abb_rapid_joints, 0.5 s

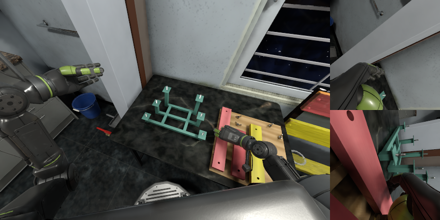R joints -32 35 16 113 62 -36 -84, 364 -382 37, 56 -33 -76, 52 85 1, 50, tips 15 18 124, 24 82 126, 6 83 125, -10 40 63, -21 39 57. L joints 30 18 9 133 50 -91 101, 475 154 433, 36 -93 -11, -84 -37 40, 96, tips 15 12 123, 21 -106 124, 4 -106 125, -13 -107 122, -28 -104 102. Torso joints 453. Base. Head -8 52. Camera 95 -12 665, 61 -9 -79, -14 -99 0
T_ROB_R: MoveAbsJ [-32.2,35.4,15.6,112.9,61.7,-35.8,-84.1], vmax, fine, tool0;
T_ROB_R: g_MoveTo 49.8;
T_ROB_R: Set_thumb [15.5,17.8,124.3];
T_ROB_R: Set_index [23.5,82.5,125.6];
T_ROB_R: Set_middle [6.3,82.7,125.4];
T_ROB_R: Set_ring [-9.7,40.2,63.4];
T_ROB_R: Set_little [-20.8,39.1,56.8];
T_ROB_L: MoveAbsJ [29.6,17.6,8.8,132.7,50.3,-91.4,101.0], vmax, fine, tool0;
T_ROB_L: g_MoveTo 96.0;
T_ROB_L: Set_thumb [15.0,12.0,123.1];
T_ROB_L: Set_index [21.1,-105.6,124.2];
T_ROB_L: Set_middle [4.0,-106.2,125.3];
T_ROB_L: Set_ring [-12.6,-106.9,121.5];
T_ROB_L: Set_little [-28.2,-104.4,102.2];
Set_torso [453.2];
Set_base [0.0,0.0,0.0];
Set_head [-8.1,52.0];

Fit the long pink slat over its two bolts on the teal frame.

T_ROB_R: MoveAbsJ [-32.3,35.6,16.1,113.5,61.5,-36.3,-83.4], vmax, fine, tool0;
T_ROB_R: g_MoveTo 34.8;
T_ROB_R: Set_thumb [19.4,58.5,110.3];
T_ROB_R: Set_index [21.6,59.5,121.6];
T_ROB_R: Set_middle [6.1,59.7,119.4];
T_ROB_R: Set_ring [-9.6,41.1,56.5];
T_ROB_R: Set_little [-21.2,40.8,51.6];
Set_base [-0.2,0.0,0.0];
